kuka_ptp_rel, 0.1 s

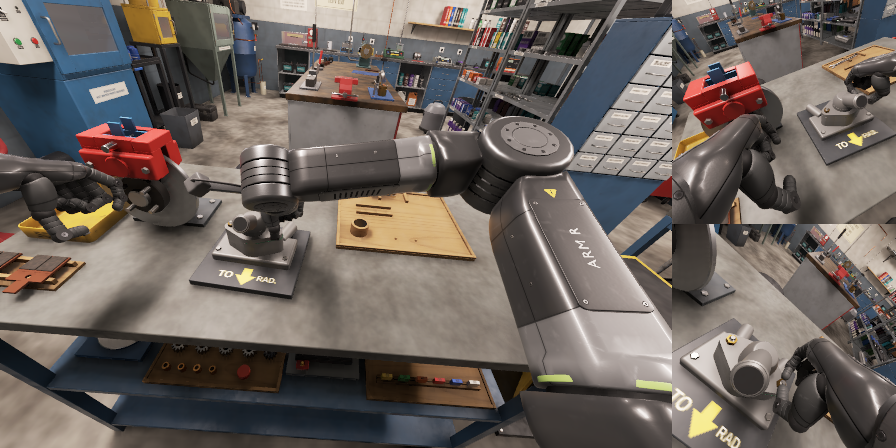R joints 124 30 -106 104 66 -85 98, 585 -125 90, 7 -3 -100, 92 -38 7, 2, tips 17 34 107, 19 57 109, 7 45 64, -10 43 56, -22 41 52. L joints 84 29 -32 78 79 -92 12, 613 142 159, -21 -35 -91, -85 53 -1, 32, tips 16 -15 108, 16 -79 109, 6 -44 74, -10 -40 66, -22 -39 60. Torso joints 151. Base. Head -26 28. Camera 186 -39 438, 68 -39 -62, -42 -90 9

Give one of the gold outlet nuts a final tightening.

R: PTP_REL {A1 -0.13, A2 -0.75, A3 0.11, A4 -0.70, A5 0.47, A6 -1.42, A7 1.71}
R: GRIP(0.0)
L: GRIP(31.8)
